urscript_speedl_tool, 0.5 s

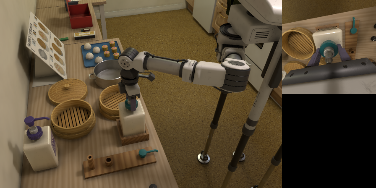R -44 751 775, 0 100 0, 32 0 -95, 53. Base. Camera 1745, 0 67 74, 100 0 0

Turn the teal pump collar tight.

speedl(in_tool([0.000, 0.001, 0.003, 0.00, 0.00, 1.54]), a=5)
rq_move(143)
set_base([0.000, 0.000, 0.000])
